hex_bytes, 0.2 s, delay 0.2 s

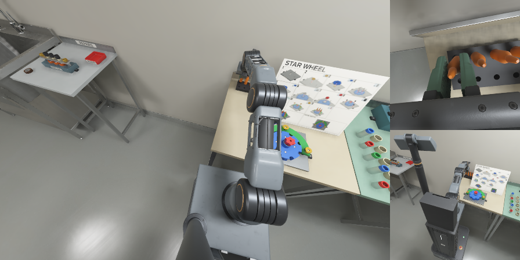R 305 557 723, 15 87 48, 95 0 -31, 17. Base. Head 12 60. Camera 638, 0 87 50, 100 0 0

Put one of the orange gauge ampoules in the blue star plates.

6EF8B661788174C606E33800800800800800
